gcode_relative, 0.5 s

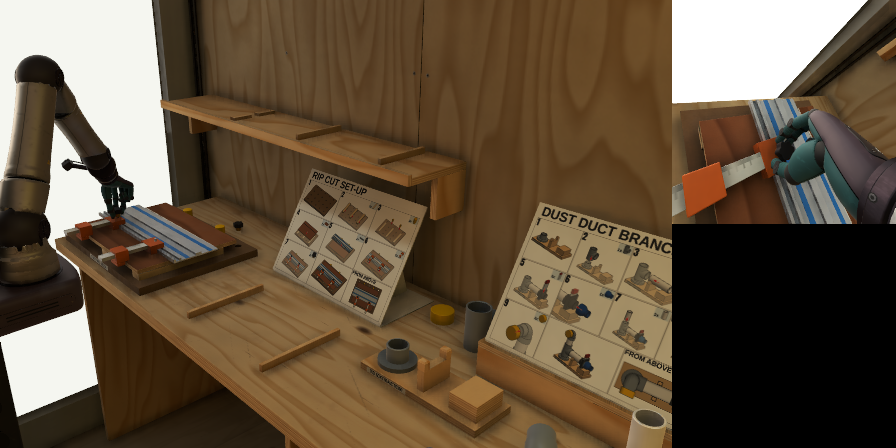R 437 388 98, -1 0 -100, 74 67 -1, 24, tips 16 27 124, 24 65 126, 6 67 126, -10 42 61, -21 40 56. Base. Camera -327 -1467 811, 62 69 -37, 75 -67 -1

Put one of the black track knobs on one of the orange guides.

G91 G1 X0.5 Y0.2 Z-0.6 A0.1 B0.3 C-37.6 S9.8
